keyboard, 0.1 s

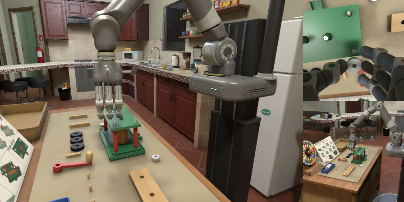R -148 215 650, 0 100 0, 23 0 -97, 24, tips 0 -23 174, 30 20 177, 0 24 178, -30 21 177. Base. Camera 412, 0 26 96, 100 0 0

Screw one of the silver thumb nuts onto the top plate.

> d6 f4 w1 x15
